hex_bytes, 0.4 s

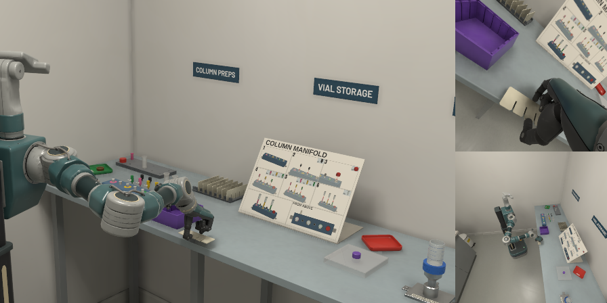R -81 771 1730, -1 100 0, 65 1 76, 23, tips 16 20 107, 17 72 108, 6 44 65, -10 43 57, -22 41 52. Base. Camera 1633, 1 27 96, 100 -3 0

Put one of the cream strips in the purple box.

8027F48EE80E80E801EB6800800800800800800800800800800800800800800800800800800
